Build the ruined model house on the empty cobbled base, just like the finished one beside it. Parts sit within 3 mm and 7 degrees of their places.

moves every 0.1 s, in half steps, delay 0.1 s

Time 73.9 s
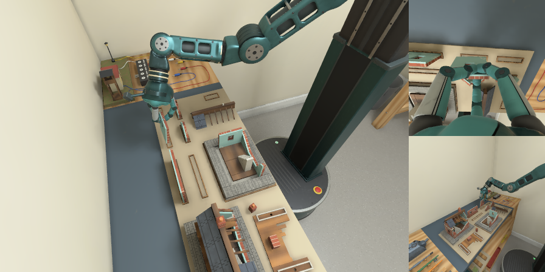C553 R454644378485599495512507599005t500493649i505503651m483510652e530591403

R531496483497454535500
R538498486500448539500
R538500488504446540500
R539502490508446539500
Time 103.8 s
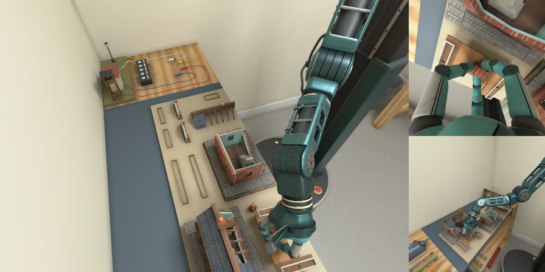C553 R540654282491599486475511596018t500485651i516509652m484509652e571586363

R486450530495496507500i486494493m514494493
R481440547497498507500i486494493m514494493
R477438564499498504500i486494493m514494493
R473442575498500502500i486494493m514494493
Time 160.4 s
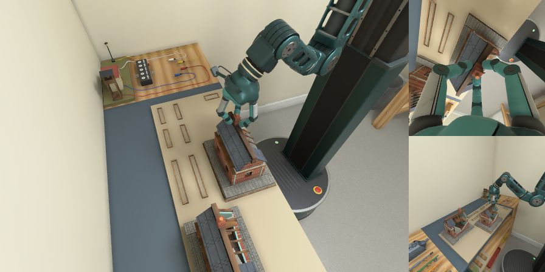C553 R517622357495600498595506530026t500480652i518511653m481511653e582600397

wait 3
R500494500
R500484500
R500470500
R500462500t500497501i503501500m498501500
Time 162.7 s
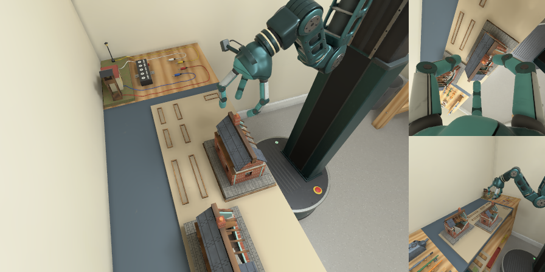C553 R517606357474595483591530527070t500457653i537522653m463522653e587601401

hold
hold
hold
hold
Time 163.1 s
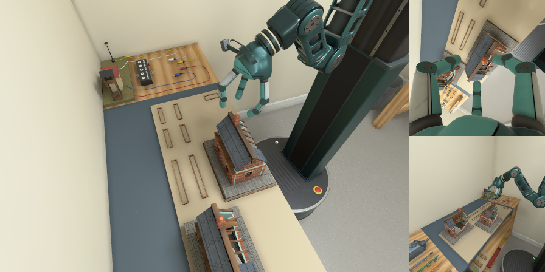C553 R517606357474595483591530527070t500457653i537522653m463522653e587601401

hold
hold
hold
hold
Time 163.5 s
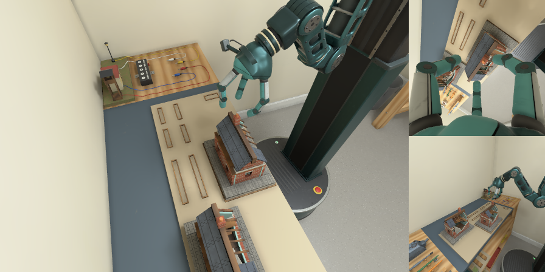C553 R517606357474595483591530527070t500457653i537522653m463522653e587601401

done
